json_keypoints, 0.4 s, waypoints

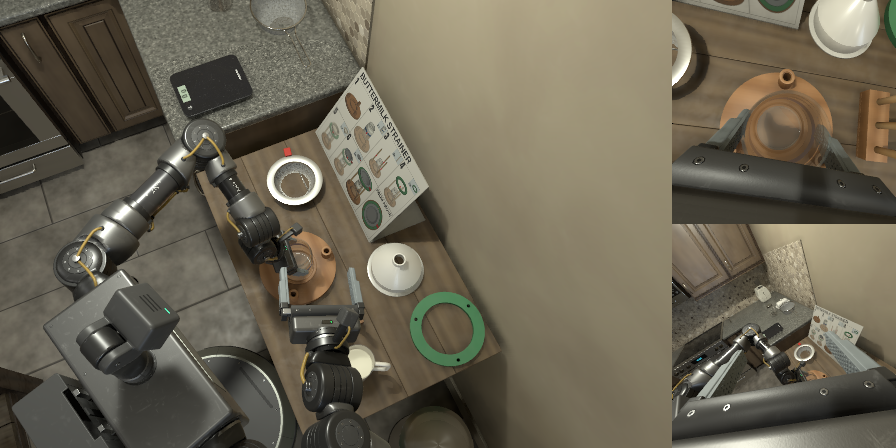R 386 -109 646, 54 79 -29, 78 -60 -18, 110. L 491 101 100, 45 -17 -88, -36 -93 0, 88. Base. Camera 193 -336 1592, 27 27 -92, 75 -66 3
{"right": {"points": [320.5, -203.6, 681.2, 335.0, -69.9, 658.2, 436.0, -148.2, 634.5]}, "left": {"points": [437.2, 121.2, 205.8, 471.5, 50.5, 100.2, 510.2, 151.5, 100.5]}, "base": [0.0, 0.0, 0.000]}

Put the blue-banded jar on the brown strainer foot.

{"right": {"points": [320.7, -203.9, 681.2, 335.2, -70.2, 658.1, 436.2, -148.4, 634.4]}, "left": {"points": [437.3, 121.1, 205.8, 468.4, 42.1, 100.0, 513.4, 160.0, 100.5]}, "base": [0.1, 0.0, 0.000]}
